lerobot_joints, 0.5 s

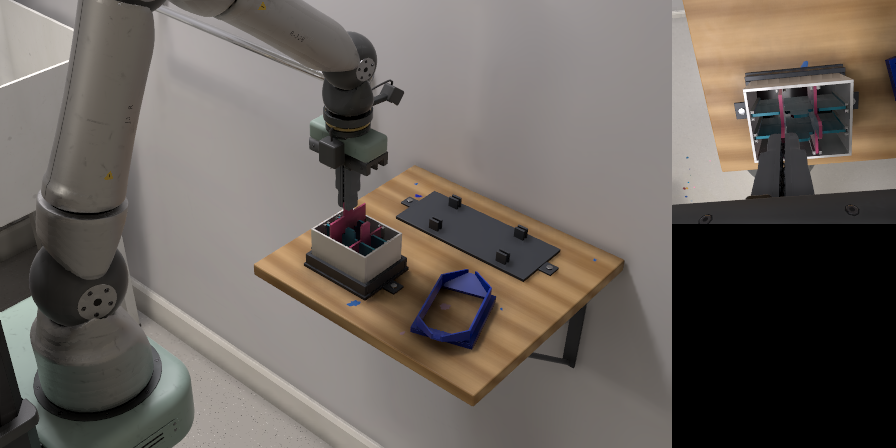R joints 12 12 3 117 -1 51 -8, 455 -66 120, 0 0 -100, 0 -100 0, 2. Torso joints 506. Base. Camera -418 -851 899, 60 56 -57, 68 -73 0
{"j1.pos": 11.8, "j2.pos": 12.0, "j3.pos": 3.2, "j4.pos": 117.0, "j5.pos": -0.9, "j6.pos": 50.9, "j7.pos": -8.1, "grip.pos": 1, "t1.pos": 505.8, "forward.pos": 0.0, "left.pos": 0.0, "turn_left.pos": 0.0}

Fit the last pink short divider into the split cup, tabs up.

{"j1.pos": 11.7, "j2.pos": 14.4, "j3.pos": 3.0, "j4.pos": 118.8, "j5.pos": -1.1, "j6.pos": 46.6, "j7.pos": -7.9, "grip.pos": 0, "t1.pos": 505.8, "forward.pos": -0.3, "left.pos": 0.0, "turn_left.pos": 0.0}
